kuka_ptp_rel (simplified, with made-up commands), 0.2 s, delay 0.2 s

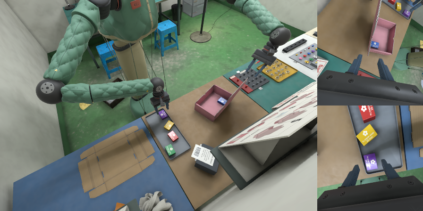R joints 53 65 -85 124 50 -74 84, 580 -320 81, 17 -6 -98, -32 -95 0, 64. L joints 72 38 -78 79 104 -74 -56, 892 149 237, -11 -49 -86, -99 5 10, 46. Torso joints 837. Base. Camera 989 -686 905, -45 37 -81, 73 68 -9

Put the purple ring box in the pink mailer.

R: PTP_REL {A1 0.00, A2 0.08, A3 -0.01, A4 0.12, A5 -0.05, A6 0.01, A7 0.05}
L: PTP_REL {A1 0.03, A2 0.08, A3 0.00, A4 0.20, A5 -0.04, A6 0.03, A7 0.12}
SET_base({forward -0.1, left 0.0, turn_left -0.04})
